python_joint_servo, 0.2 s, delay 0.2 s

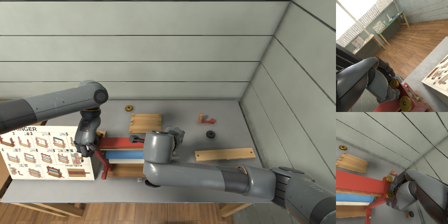R joints 31 25 -72 118 0 -111 104, 423 -10 285, 0 0 -100, 89 -45 0, 15, tips 16 30 123, 25 64 124, 6 59 124, -14 43 56. L joints 51 68 -67 108 99 -104 -140, 423 292 287, 0 0 -100, 98 -19 0, 35, tips 17 -20 123, 26 -72 124, 6 -72 124, -13 -41 62. Torso joints 861. Base. Head 0 50. Camera 126 -1 851, 64 0 -77, 0 -100 0
right.servo_j([0.533, 0.441, -1.259, 2.058, 0.007, -1.938, 1.811])
right.gripper.move(0.015)
right.move_thumb(0.016, 0.030, 0.123)
right.move_index(0.025, 0.064, 0.124)
right.move_middle(0.006, 0.059, 0.124)
right.move_ring(-0.014, 0.043, 0.056)
left.servo_j([0.894, 1.185, -1.174, 1.878, 1.730, -1.814, -2.450])
left.gripper.move(0.035)
left.move_thumb(0.017, -0.020, 0.123)
left.move_index(0.026, -0.072, 0.124)
left.move_middle(0.006, -0.072, 0.124)
left.move_ring(-0.013, -0.041, 0.062)
torso.move(0.861)
base.move(0.000, 0.000, 0.000)
head.move(-0.002, 0.881)

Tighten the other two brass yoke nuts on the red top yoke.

right.servo_j([0.538, 0.433, -1.261, 2.052, 0.008, -1.939, 1.810])
right.gripper.move(0.000)
right.move_thumb(0.021, 0.055, 0.114)
right.move_index(0.024, 0.050, 0.120)
right.move_middle(0.006, 0.047, 0.119)
right.move_ring(-0.013, 0.043, 0.056)
left.servo_j([0.880, 1.206, -1.140, 1.858, 1.795, -1.786, -2.357])
left.move_thumb(0.016, -0.021, 0.123)
left.move_index(0.026, -0.073, 0.124)
left.move_ring(-0.013, -0.041, 0.066)
